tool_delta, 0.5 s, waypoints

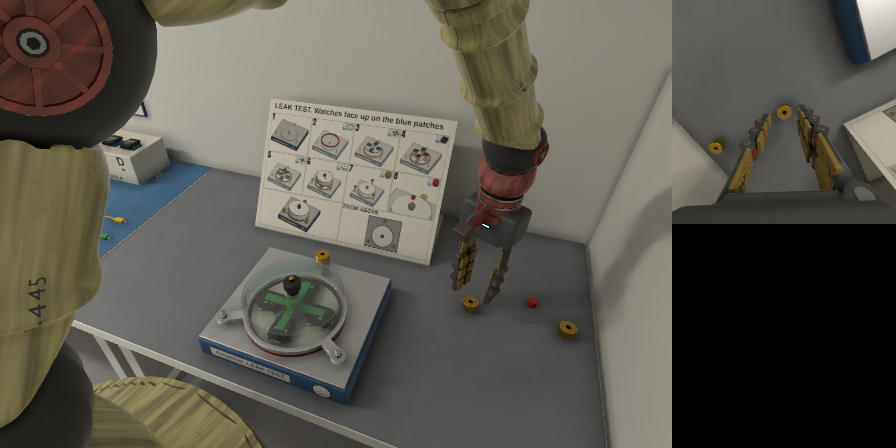R 238 546 515, -1 100 0, -67 0 75, 42. Base. Camera 1393, -2 61 79, 100 3 0

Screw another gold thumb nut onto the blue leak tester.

R501501536500500500500 B500500500
